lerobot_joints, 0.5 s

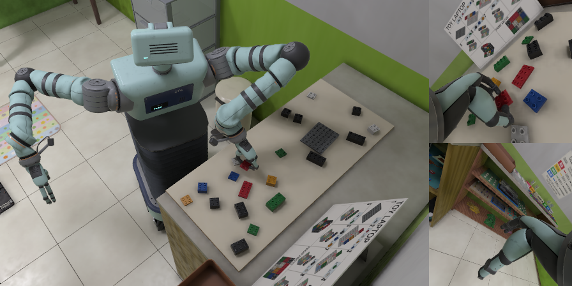R joints -56 50 66 134 107 -63 11, 264 -498 823, 0 0 -100, 100 0 0, 81, tips 13 -10 103, 18 89 104, 3 90 105. L joints 137 63 -112 135 -139 96 -79, 481 158 868, 3 -1 -100, -87 -49 -2, 16, tips 14 -19 91, 15 -58 92, 6 -37 56. Torso joints 112. Base. Camera 1049 -216 1892, -55 24 -80, 40 91 0
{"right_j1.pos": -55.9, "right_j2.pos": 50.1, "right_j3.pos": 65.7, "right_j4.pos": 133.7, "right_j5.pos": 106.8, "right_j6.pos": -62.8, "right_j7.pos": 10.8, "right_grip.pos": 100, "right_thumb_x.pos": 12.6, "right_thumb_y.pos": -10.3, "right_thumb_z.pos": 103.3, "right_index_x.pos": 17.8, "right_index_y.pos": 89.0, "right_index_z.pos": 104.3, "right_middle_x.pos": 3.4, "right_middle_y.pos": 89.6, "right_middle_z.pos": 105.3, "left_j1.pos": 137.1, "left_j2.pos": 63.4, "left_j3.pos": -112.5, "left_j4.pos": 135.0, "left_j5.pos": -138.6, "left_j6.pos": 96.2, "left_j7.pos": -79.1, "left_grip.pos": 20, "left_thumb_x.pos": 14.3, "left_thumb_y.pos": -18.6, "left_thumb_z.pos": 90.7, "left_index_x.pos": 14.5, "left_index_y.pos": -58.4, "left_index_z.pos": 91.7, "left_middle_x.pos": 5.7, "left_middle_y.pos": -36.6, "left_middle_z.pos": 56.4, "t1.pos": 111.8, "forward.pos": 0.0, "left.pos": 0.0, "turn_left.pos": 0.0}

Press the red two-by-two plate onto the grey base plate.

{"right_j1.pos": -55.9, "right_j2.pos": 50.1, "right_j3.pos": 65.6, "right_j4.pos": 133.7, "right_j5.pos": 106.8, "right_j6.pos": -62.8, "right_j7.pos": 10.8, "right_grip.pos": 100, "right_thumb_x.pos": 12.6, "right_thumb_y.pos": -10.3, "right_thumb_z.pos": 103.3, "right_index_x.pos": 17.8, "right_index_y.pos": 89.0, "right_index_z.pos": 104.3, "right_middle_x.pos": 3.4, "right_middle_y.pos": 89.6, "right_middle_z.pos": 105.3, "left_j1.pos": 135.1, "left_j2.pos": 87.6, "left_j3.pos": -120.4, "left_j4.pos": 132.6, "left_j5.pos": -145.6, "left_j6.pos": 82.1, "left_j7.pos": -95.8, "left_grip.pos": 2, "left_thumb_x.pos": 14.5, "left_thumb_y.pos": -21.2, "left_thumb_z.pos": 89.7, "left_index_x.pos": 15.0, "left_index_y.pos": -54.6, "left_index_z.pos": 90.5, "left_middle_x.pos": 5.7, "left_middle_y.pos": -36.7, "left_middle_z.pos": 56.3, "t1.pos": 111.8, "forward.pos": 0.0, "left.pos": -0.2, "turn_left.pos": 0.0}
